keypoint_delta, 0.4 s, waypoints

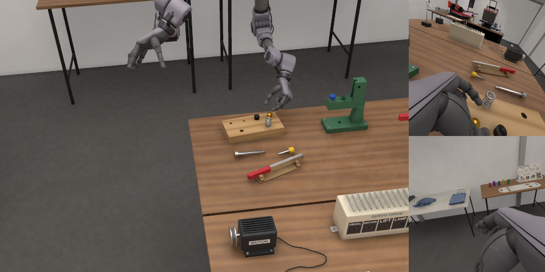R -229 833 1449, -6 71 -70, -98 9 17, 96, tips 15 -12 123, 26 105 124, 5 106 125, -16 106 122, -40 102 103. L 247 1237 1763, -69 62 -37, -57 -14 81, 23, tips 15 -20 124, 23 -73 125, 5 -43 74, -11 -40 66, -27 -38 59. Base. Camera 1330, -2 62 78, 100 4 0

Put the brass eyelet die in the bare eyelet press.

R500500500t500500500i500500500r500500500 L500532500504499495498497504t500495500i499504500m500500500r500500500l500500500 B500500500
